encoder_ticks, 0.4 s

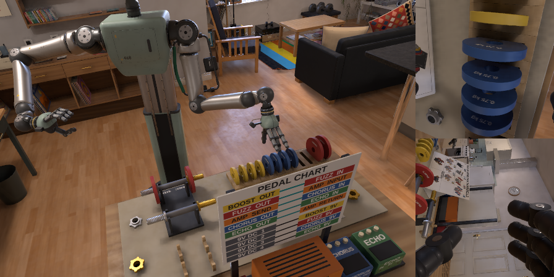R joints 36 85 -75 103 17 65 66, 440 -276 370, 18 98 4, -1 -4 100, 45, tips 0 -32 145, 23 31 146, 0 31 146, -23 31 147. L joints 15 0 60 105 9 -97 -51, 399 599 159, 34 10 -94, -88 -31 -35, 126, tips 0 76 145, 23 -99 132, 0 -74 147, -23 -103 129. Torso joints 922. Base. Camera 1453 372 980, -81 -5 -59, -1 100 -8
2454,3020,1192,3219,2244,2785,2798,45,0,-32,145,23,31,146,0,31,146,-23,31,147,2219,2046,2735,3241,2149,941,1470,126,0,76,145,23,-99,132,0,-74,147,-23,-103,129,922,0,0,2048

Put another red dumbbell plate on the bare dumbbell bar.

2454,3020,1192,3219,2244,2785,2798,46,0,-32,145,23,31,146,0,31,146,-23,31,147,2302,2150,2901,3113,2103,967,1342,126,0,77,144,23,-103,128,0,-73,147,-23,-102,129,922,0,0,2048
